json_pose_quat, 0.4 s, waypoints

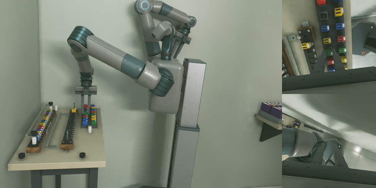R -7 -305 416, 33 -6 -94, -83 -50 -26, 30. L 516 11 47, 0 0 -100, -96 -28 0, 24. Base. Camera 106 1353 545, 5 -97 -25, -99 -8 9
{"right": {"position": [-0.007, -0.305, 0.416], "rotation": [0.060, -0.850, 0.499, -0.158], "gripper": 0.030}, "left": {"position": [0.516, 0.011, 0.047], "rotation": [0.001, 0.799, -0.601, 0.001], "gripper": 0.024}, "base": [0.000, 0.000, 0.000]}

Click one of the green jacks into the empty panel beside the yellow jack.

{"right": {"rotation": [0.059, -0.852, 0.495, -0.159]}, "left": {"position": [0.566, 0.015, 0.087], "rotation": [0.035, 0.798, -0.600, 0.043], "gripper": 0.000}, "base": [0.000, 0.000, -0.001]}
